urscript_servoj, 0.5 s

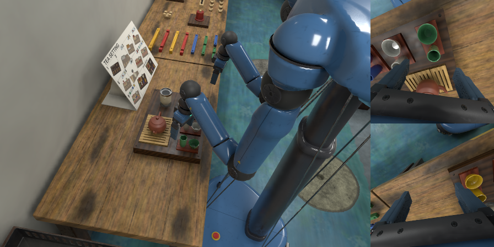R joints 32 -10 130 0 -113 -28, 331 -372 152, 11 -6 -99, 7 100 -5, 94. L joints -32 -2 120 -2 -113 13, 372 38 142, 8 -2 -100, 32 95 1, 94. Torso joints 727. Base. Camera 161 761 985, 18 -66 -73, -94 -34 8
servoj([0.5610, -0.1731, 2.2658, 0.0052, -1.9666, -0.4878]) # right
rq_move(0) # right
servoj([-0.5643, -0.0320, 2.0946, -0.0299, -1.9799, 0.2248]) # left
rq_move(0) # left
set_torso([0.727])
set_base([0.000, 0.000, 0.0000])

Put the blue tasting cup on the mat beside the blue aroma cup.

servoj([0.5608, -0.1727, 2.2651, 0.0044, -1.9661, -0.4880]) # right
servoj([-0.1461, -0.2388, 2.3139, -0.0178, -1.9687, -0.1900]) # left
set_base([0.000, 0.000, 0.0002])
